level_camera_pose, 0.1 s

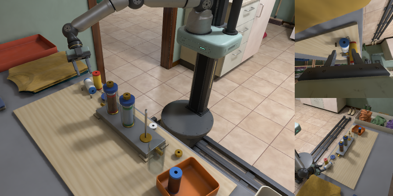R -300 615 960, 35 67 -66, 88 0 47, 48. Base. Camera 688, 1 63 78, 100 -1 0
R425654490535567434588500547048 B500500500

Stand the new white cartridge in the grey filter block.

R426655489535567434588500547048
